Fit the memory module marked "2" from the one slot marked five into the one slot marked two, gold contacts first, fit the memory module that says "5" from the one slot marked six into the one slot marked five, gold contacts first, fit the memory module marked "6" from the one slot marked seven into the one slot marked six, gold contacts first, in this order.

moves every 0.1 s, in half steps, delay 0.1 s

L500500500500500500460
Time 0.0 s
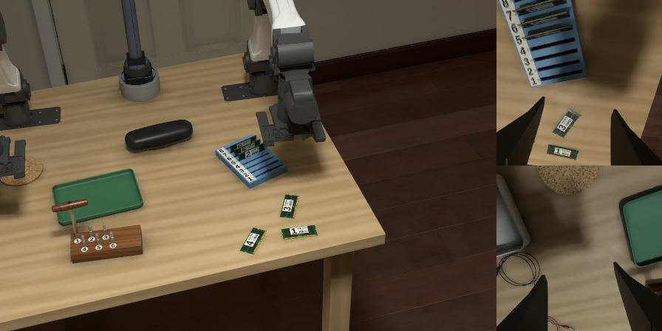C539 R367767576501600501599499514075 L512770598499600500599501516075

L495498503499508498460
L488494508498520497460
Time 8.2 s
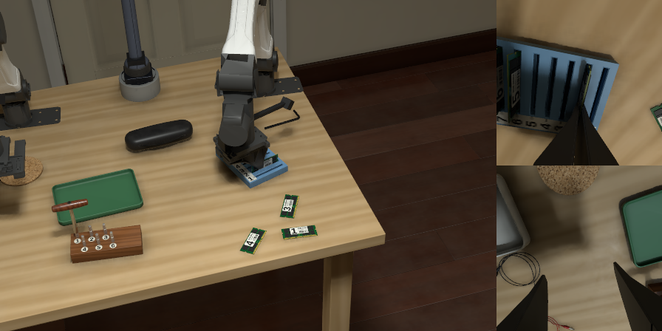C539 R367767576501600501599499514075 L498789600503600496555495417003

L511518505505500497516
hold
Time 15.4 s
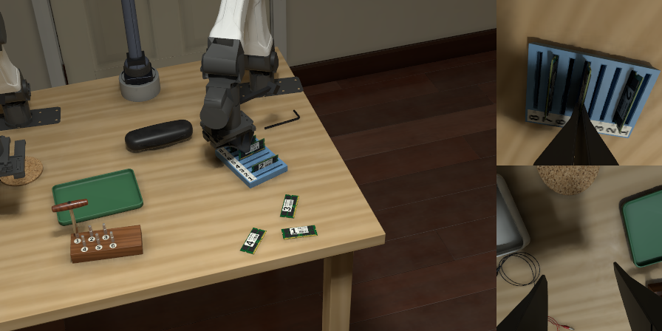C539 R367767576501600501599499514075 L490786611502600496556495417003

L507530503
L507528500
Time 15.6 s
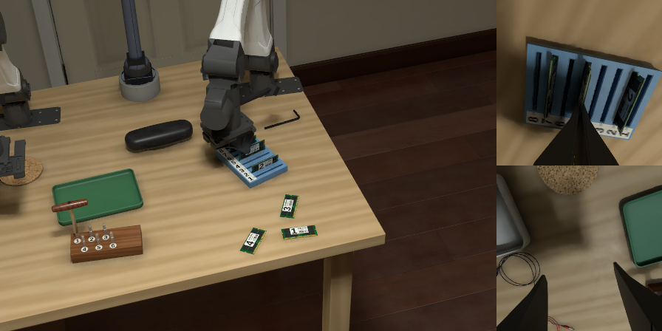C539 R367767576501600501599499514075 L490787611502600496556495417003

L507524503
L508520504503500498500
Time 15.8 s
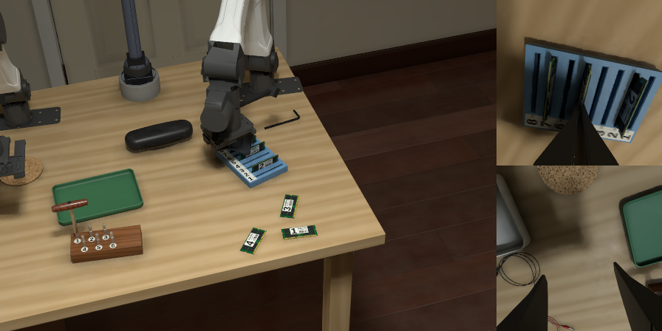C539 R367767576501600501599499514075 L490788611502600496556495417003

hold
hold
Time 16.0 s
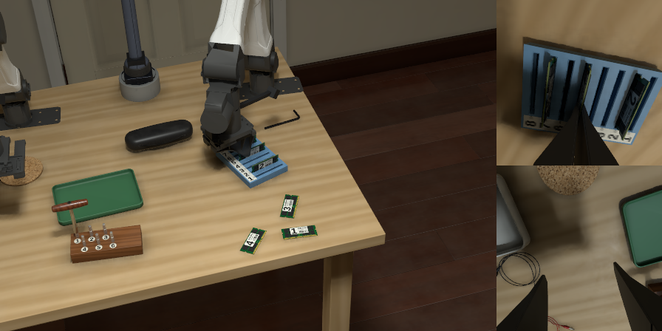C539 R367767576501600501599499514075 L490789610502600496556495417003

L508516504505500497516
hold
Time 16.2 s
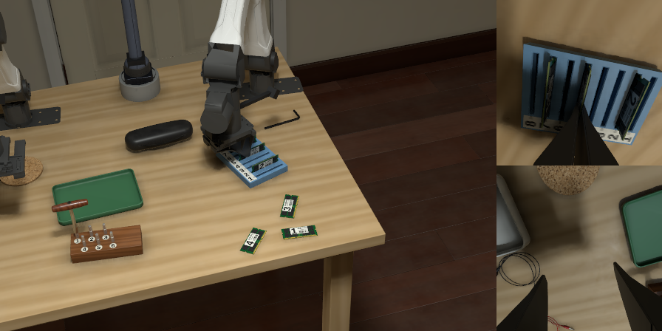C539 R367767576501600501599499514075 L490789610502600496556495417003

hold
L508514504
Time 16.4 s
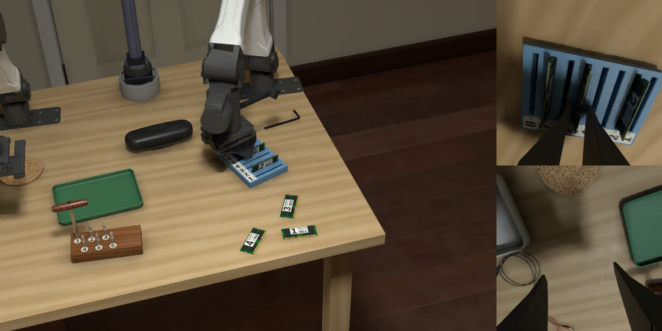C539 R367767576501600501599499514075 L490789611502600496556495417019

L507508503
L507492496497500499500
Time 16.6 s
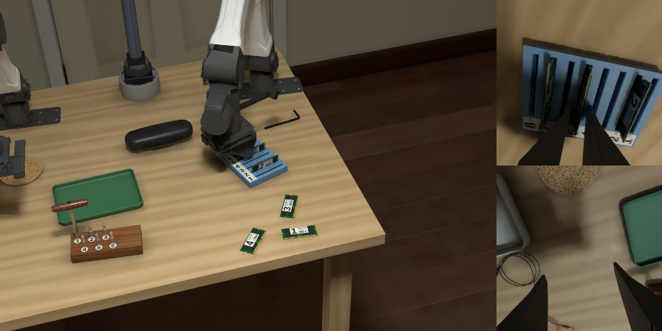C539 R367767576501600501599499514075 L490789611502600496556496417019

L504474488493500500500
L504464488
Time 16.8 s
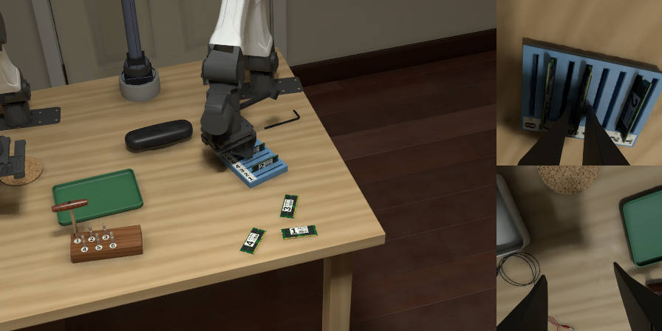C539 R367767576501600501599499514075 L490789611502600496556496417019

L502456489
L503444493
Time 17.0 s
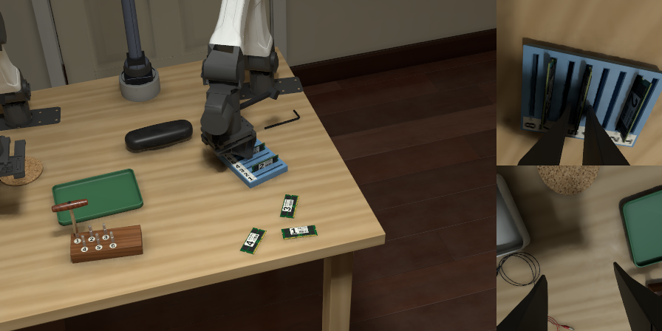C539 R367767576501600501599499514075 L490789611502600496556496417019

L502436496494500499500
L494438506
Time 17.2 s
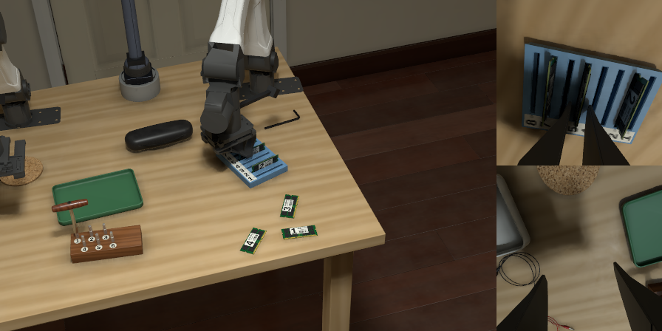C539 R367767576501600501599499514075 L490787610502600495556495417019

L487446516497500499500
L481464539499498498500
